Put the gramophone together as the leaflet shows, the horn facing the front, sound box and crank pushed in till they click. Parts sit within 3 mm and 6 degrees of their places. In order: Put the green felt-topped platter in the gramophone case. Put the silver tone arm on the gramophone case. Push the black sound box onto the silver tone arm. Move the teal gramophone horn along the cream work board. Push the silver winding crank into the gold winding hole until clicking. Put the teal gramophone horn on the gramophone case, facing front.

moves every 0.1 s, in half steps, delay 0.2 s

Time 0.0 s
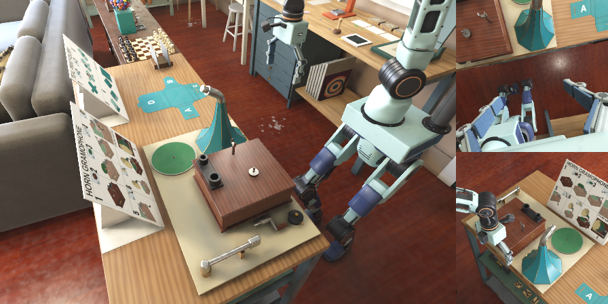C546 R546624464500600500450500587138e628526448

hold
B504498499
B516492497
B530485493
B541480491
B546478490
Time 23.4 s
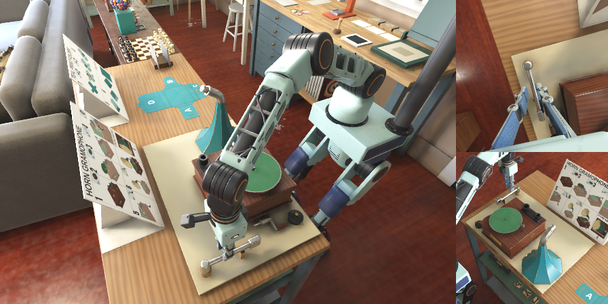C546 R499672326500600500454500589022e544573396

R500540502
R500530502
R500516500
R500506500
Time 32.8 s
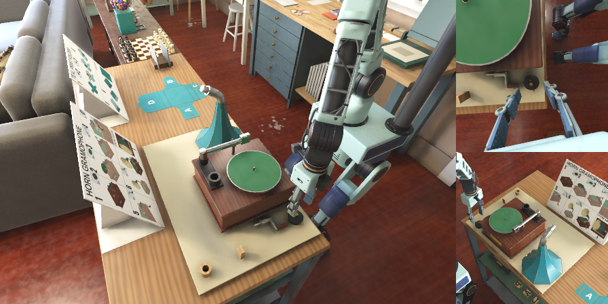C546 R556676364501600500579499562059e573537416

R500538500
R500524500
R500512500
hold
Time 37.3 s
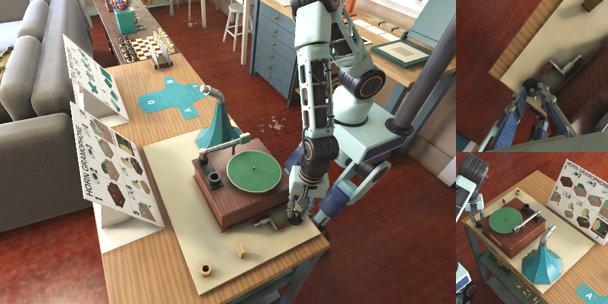C546 R556687364501600499401501513030e548551422

R500492500
R500476500
R500468500502492500500e501492520
R500474498504478499500
R499484494505462495500
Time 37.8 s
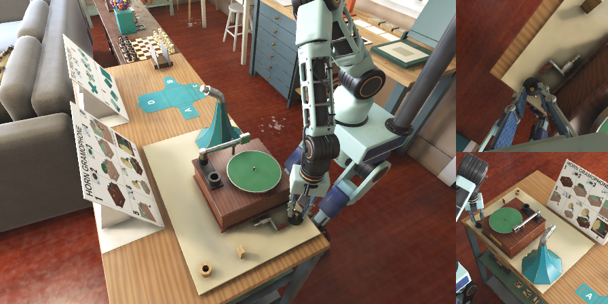C546 R556685364501600499401501513030e549549424

R498488490507448493500
R496490490507438493500
R496492490507432491500e462538502
R496494490506430489500e460544500
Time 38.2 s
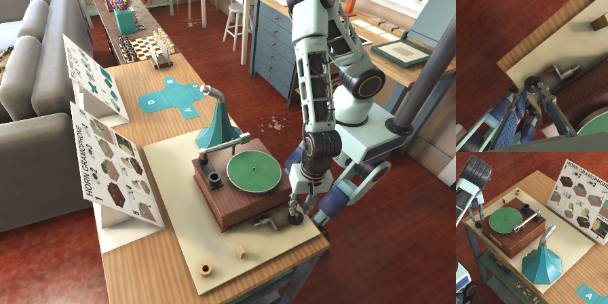C546 R556680363503600503401504486030e545552426

R496496490506430489500e463544498
R499496492504430487500
R497496492504430485500
R495496493503432483500
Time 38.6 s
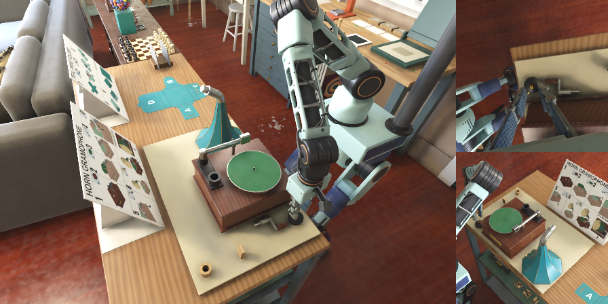C546 R555678361508599510422512439030e537561426

R497496492501432484500
R499496492501432482500e476544490
R499496492501432482500e476546488
R497498492499432480500
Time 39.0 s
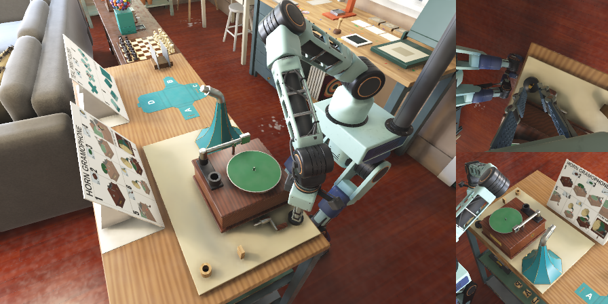C546 R554677359512598517465521409030e532570425

R497498492499432478500
R494498491499434478500
R494500491498432476500
R495502493496434474500e487548484
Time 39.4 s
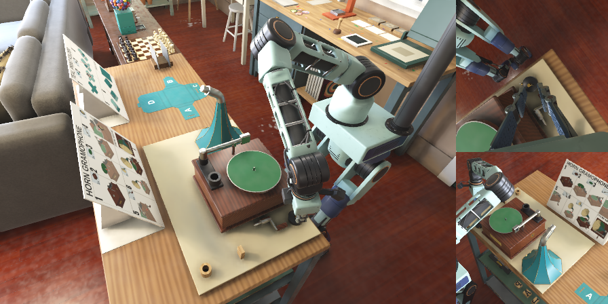C546 R554677358516596523511522403030e527579422

R493504493496438474500e488548486
R493506497496444476500e490544487
R496508501497452478500
R497512505497466484500
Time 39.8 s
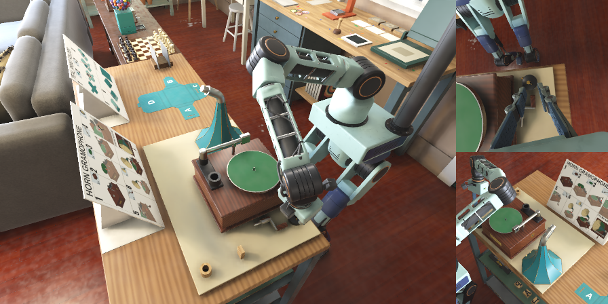C546 R552677356521593531565511424030e524589418

R497514509499480492500
R499510508497490496500
R501504504
hold
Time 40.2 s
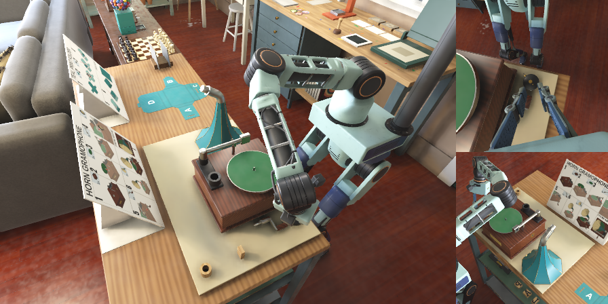C546 R551679356523591535583500444030e523595417

hold
hold
R503512504500500502536
R505528507500498502500
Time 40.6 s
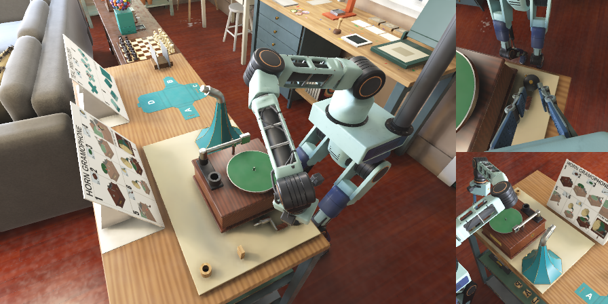C546 R551680357523591535584499446030e523595417

R508538511
R510538513
R508532513
R506522509
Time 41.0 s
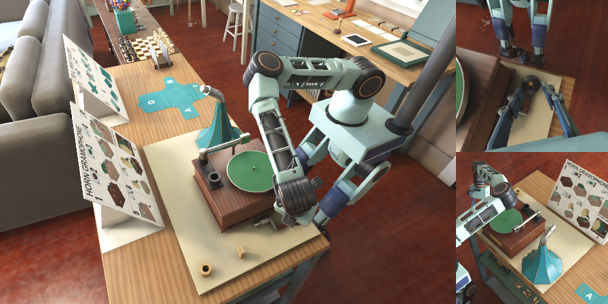C546 R553686359522591535585500447057e522597417

R503510504
hold
hold
R500500500500500500460
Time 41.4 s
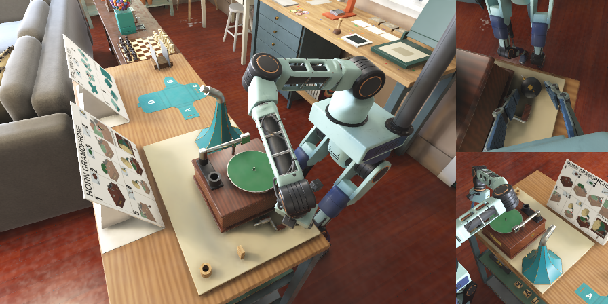C546 R554690360522591535585500447066e522599418

R500500500500500500460
R500500500500500500460
R500500500500500500460
R500500500500500500460
R500500500500500500490
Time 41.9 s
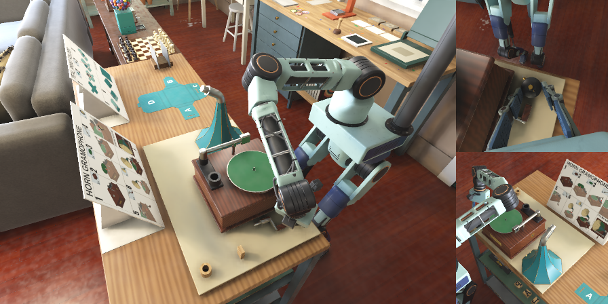C546 R554690360522591535585500447049e522599418

R500496500500500500490
R500484500500500500490
R498468500e501488506
R500452498503504504500e505476503
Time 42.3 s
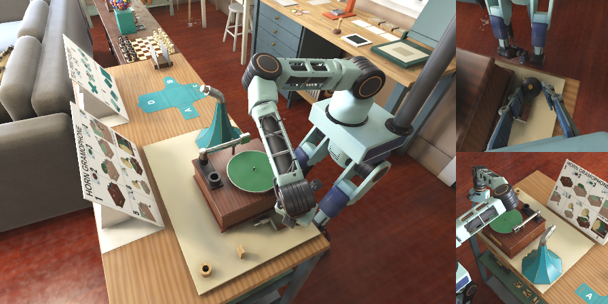C546 R554689360522591535585500447048e522599418

R501440496506510509500e511464494
R501426496510516515500
R500416500515524520500
R499404504519534529500
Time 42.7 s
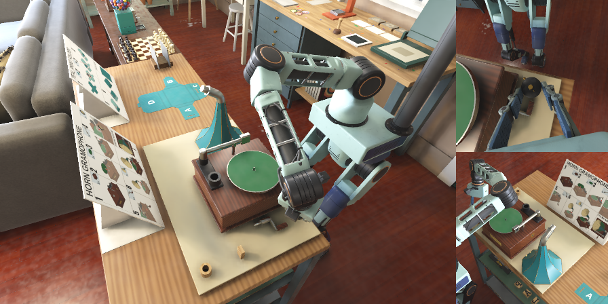C546 R554680360520591536583504444048e523593419

R496398511520540539500e544418481
R489402518521544545500e550416484
R484408525520546549500e569402485
R481416533518548552500e574404494
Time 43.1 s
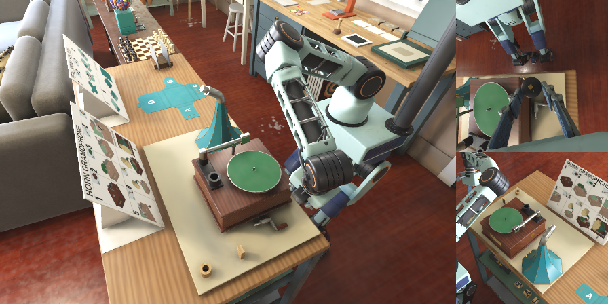C546 R553657361508589545559532426048e531577415

R478424542515546554500e575412502
R471438549511544557500e576422506
R470446553509542557500
R467452560507542560500
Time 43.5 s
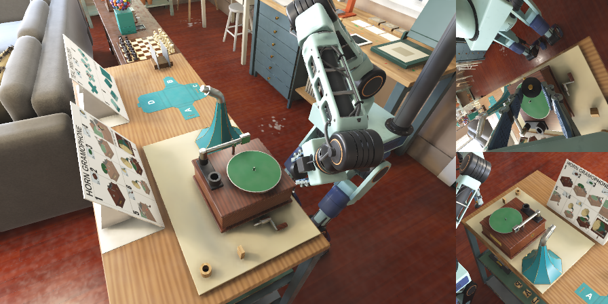C546 R548640370492583555512556418048e546557414

R464460564503540560500
R464470566501538561500
R462476567500536561500
R460482569496534563500
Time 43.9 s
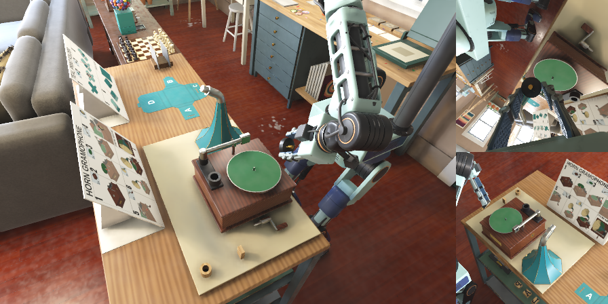C546 R541630383475573564461553425048e559544418

R457486576492532566500
R456492578490530566500
R454500580488526565500
R452510582486522563500e515488520
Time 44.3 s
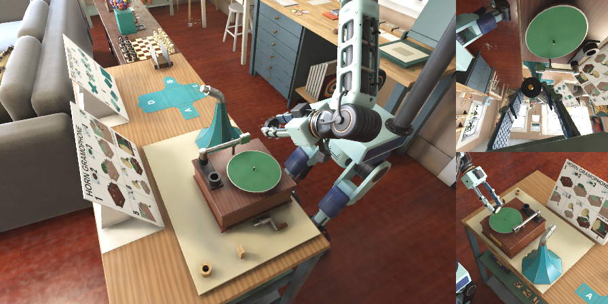C546 R532626399460559570424521439048e569537423

R451518585483520561500e500496514
R453534576484516553500
R461550559487512543500
R475560532492506528500
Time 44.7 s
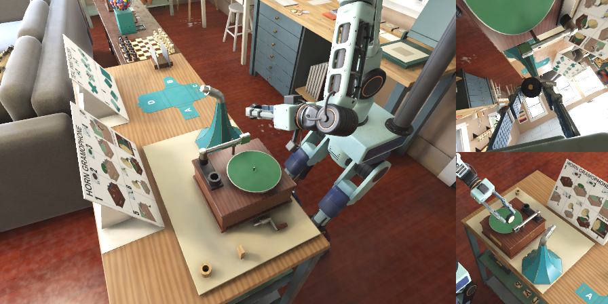C546 R522629418447545572415476453048e573534426

R483566511494502515500
R491554497
R494538491498500500500
R496524490
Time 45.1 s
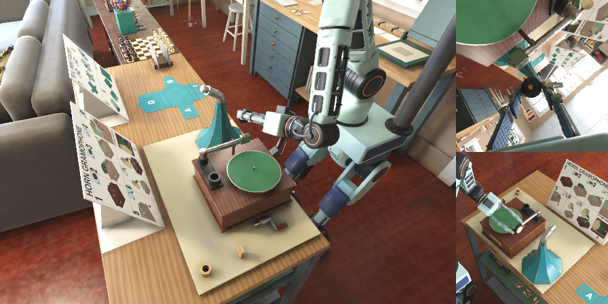C546 R517640424443538573419458459048e563540422

R499516492500500500500
R499508496
hold
hold
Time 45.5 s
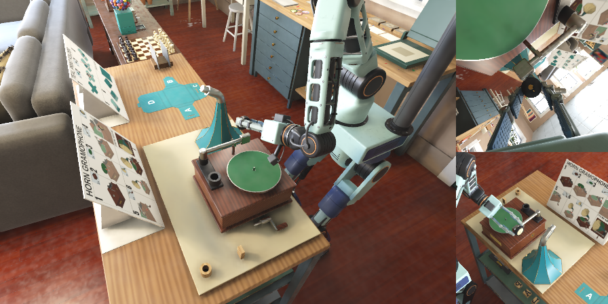C546 R516646422443539573419457459048e558544418

R497512496502500498500
R495522493
R493528491502500500500
R493528493
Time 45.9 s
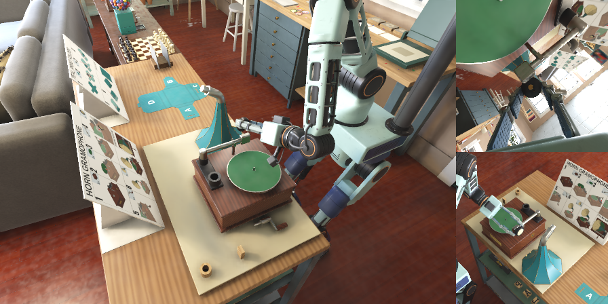C546 R516648422443539573419458459048e557545417

R491524493
R493520493e481520493
R498510490
R504502489
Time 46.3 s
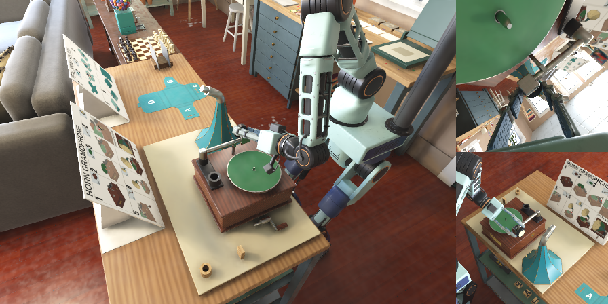C546 R514654420443538573419458459048e553551413

R508500487
R506500489
R503500493
hold
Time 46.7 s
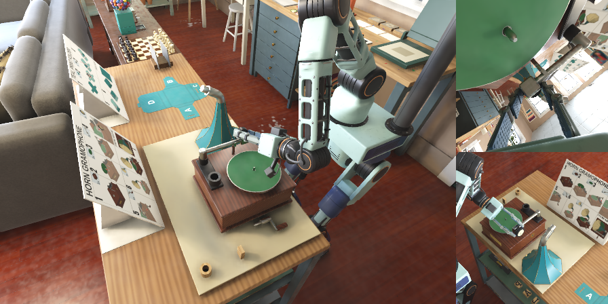C546 R515655418443538573419458459048e551553412

R500500500
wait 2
R503500495
R504500489
R506500487
R504500489
